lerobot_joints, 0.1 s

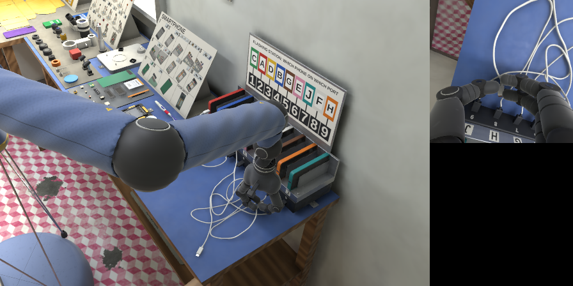R joints 96 68 -117 90 -66 4 2, 706 -639 29, 2 4 -100, -34 94 3, 2, tips 0 -15 158, 15 7 160, -15 13 160. Torso joints 709. Base. Camera 107 -1206 1001, 45 60 -66, 81 -59 1
{"j1.pos": 95.7, "j2.pos": 68.2, "j3.pos": -117.2, "j4.pos": 89.5, "j5.pos": -66.1, "j6.pos": 3.7, "j7.pos": 1.7, "grip.pos": 1, "thumb_x.pos": 0.0, "thumb_y.pos": -14.6, "thumb_z.pos": 158.4, "index_x.pos": 15.2, "index_y.pos": 7.3, "index_z.pos": 160.2, "middle_x.pos": -15.2, "middle_y.pos": 13.0, "middle_z.pos": 160.0, "t1.pos": 708.5, "forward.pos": 0.0, "left.pos": 0.0, "turn_left.pos": 0.0}

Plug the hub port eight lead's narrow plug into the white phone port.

{"j1.pos": 96.8, "j2.pos": 69.0, "j3.pos": -116.0, "j4.pos": 90.0, "j5.pos": -68.9, "j6.pos": 3.9, "j7.pos": 6.8, "grip.pos": 0, "thumb_x.pos": 0.0, "thumb_y.pos": -9.6, "thumb_z.pos": 156.4, "index_x.pos": 15.2, "index_y.pos": 3.3, "index_z.pos": 158.2, "middle_x.pos": -15.2, "middle_y.pos": 8.9, "middle_z.pos": 158.0, "t1.pos": 708.5, "forward.pos": 0.0, "left.pos": 0.0, "turn_left.pos": 0.0}
